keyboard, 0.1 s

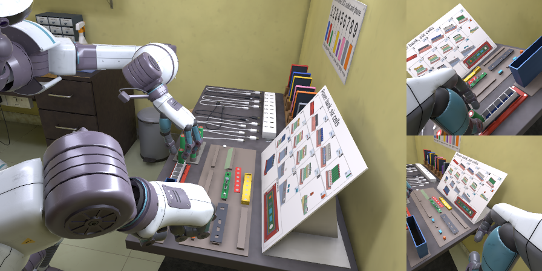R -33 409 369, -12 95 28, 93 1 36, 11, tips 24 36 133, 26 80 135, 9 54 92. L -50 502 775, 5 100 0, -92 4 39, 21, tips 22 -37 153, 30 -79 154, 5 -79 154. Base. Camera 578, 2 50 87, 100 -4 0

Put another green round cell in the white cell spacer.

L> d1 r11 w2 z2 thumb 0 2 0 middle 1 -1 0
